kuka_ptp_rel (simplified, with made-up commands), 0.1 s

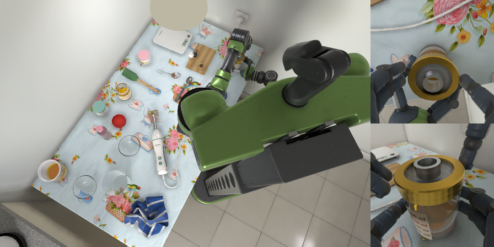R joints 21 -15 100 76 -72 13, 536 -216 52, 93 16 -34, 17 -98 0, 64, tips 0 -40 145, 12 41 146, -12 41 146. L joints -40 32 74 17 -70 154, 545 -213 104, -1 1 -100, 41 -91 -1, 76, tips 0 48 146, 12 -46 147, -12 -46 147. Torso joints 584. Base. Camera -118 350 1264, 28 -11 -95, -28 -96 3

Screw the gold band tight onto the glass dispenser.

R: GRIP(49.2)
L: PTP_REL {A1 -0.08, A2 0.01, A3 -0.03, A4 -0.50, A5 0.06, A6 0.90}
L: GRIP(76.5)
